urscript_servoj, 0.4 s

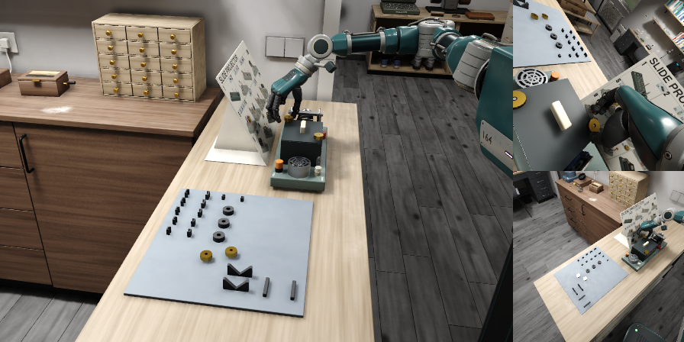R joints 105 102 -111 94 104 -50 -30, 424 -526 138, 1 0 -100, 96 27 1, 39, tips 9 16 124, 23 70 125, 6 71 125, -10 40 66, -21 39 59. Torso joints 772. Base. Camera 671 783 695, -11 -87 -49, -99 11 2
servoj([1.8266, 1.7814, -1.9347, 1.6422, 1.8149, -0.8642, -0.5306])
rq_move(152)
set_thumb([0.009, 0.016, 0.124])
set_index([0.023, 0.070, 0.125])
set_middle([0.006, 0.071, 0.125])
set_ring([-0.010, 0.040, 0.066])
set_little([-0.021, 0.039, 0.059])
set_torso([0.772])
set_base([0.000, 0.000, 0.0000])

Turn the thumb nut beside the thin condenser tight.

servoj([1.8499, 1.8943, -1.9257, 1.7525, 1.7679, -0.8970, -0.5119])
rq_move(170)
set_thumb([0.016, 0.024, 0.125])
set_index([0.024, 0.071, 0.125])
set_torso([0.771])
set_base([0.000, 0.000, 0.0024])
